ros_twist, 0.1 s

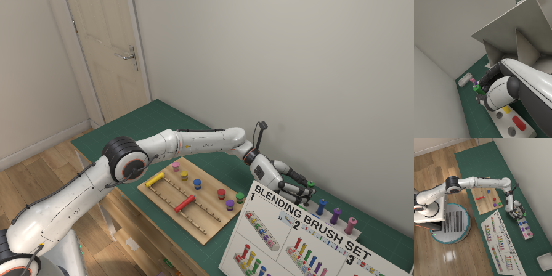R 894 -156 119, 74 -54 -40, -59 -81 -1, 12, tips 21 50 176, 33 83 177, 8 83 177, -14 60 80, -31 59 72. Camera 307 -573 856, 37 69 -62, 86 -50 -4

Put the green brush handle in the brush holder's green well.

twist: {linear: {x: 0.001, y: 0.003, z: -0.008}, angular: {x: 0.02, y: -0.07, z: -0.02}}
gripper: {position: 0.000}
thumb: {thumb_x: 0.000, thumb_y: 0.000, thumb_z: 0.000}
index: {index_x: 0.000, index_y: 0.000, index_z: 0.000}
middle: {middle_x: 0.000, middle_y: 0.000, middle_z: 0.000}
ring: {ring_x: 0.000, ring_y: 0.000, ring_z: 0.000}
little: {little_x: 0.000, little_y: 0.000, little_z: 0.000}
